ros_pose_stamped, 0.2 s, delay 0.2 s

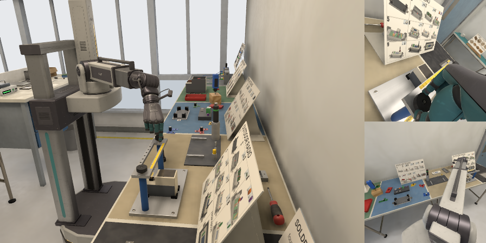R 529 -504 168, 1 1 -100, 35 -94 0, 8, tips 13 26 122, 17 67 123, 7 33 70, -8 29 65, -17 31 57. Base. Camera 771 -1475 587, -14 93 -34, 99 14 -3
pose: {position: {x: 0.5294, y: -0.5039, z: 0.1676}, orientation: {x: -0.984, y: -0.179, z: -0.005, w: 0.002}}
gripper: {position: 0.0084}
thumb: {thumb_x: 0.0134, thumb_y: 0.0264, thumb_z: 0.1219}
index: {index_x: 0.0166, index_y: 0.0669, index_z: 0.1230}
middle: {middle_x: 0.0066, middle_y: 0.0327, middle_z: 0.0700}
ring: {ring_x: -0.0082, ring_y: 0.0290, ring_z: 0.0646}
little: {little_x: -0.0169, little_y: 0.0311, little_z: 0.0565}
base: {forward: 0.0000, left: 0.0000, turn_left: 0.000}

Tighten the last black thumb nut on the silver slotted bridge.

pose: {position: {x: 0.5339, y: -0.4893, z: 0.2016}, orientation: {x: -0.981, y: -0.195, z: -0.006, w: 0.002}}
gripper: {position: 0.0104}
thumb: {thumb_x: 0.0134, thumb_y: 0.0254, thumb_z: 0.1219}
index: {index_x: 0.0166, index_y: 0.0690, index_z: 0.1231}
middle: {middle_x: 0.0066, middle_y: 0.0327, middle_z: 0.0699}
ring: {ring_x: -0.0080, ring_y: 0.0297, ring_z: 0.0647}
little: {little_x: -0.0161, little_y: 0.0312, little_z: 0.0574}
base: {forward: 0.0001, left: 0.0002, turn_left: 0.000}
